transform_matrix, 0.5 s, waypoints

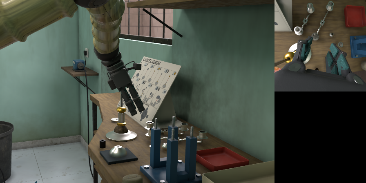R 771 -41 963, 42 -16 -89, -36 -93 -1, 57. Camera 282 -1122 1259, 41 89 -20, 91 -41 1
matrix: 0.831 -0.358 0.425 0.771 -0.321 -0.934 -0.158 -0.041 0.453 -0.005 -0.891 0.963; gripper: 0.057

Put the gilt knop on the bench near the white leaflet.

matrix: 0.692 -0.260 0.674 0.688 -0.184 -0.966 -0.184 0.025 0.698 0.003 -0.716 0.994
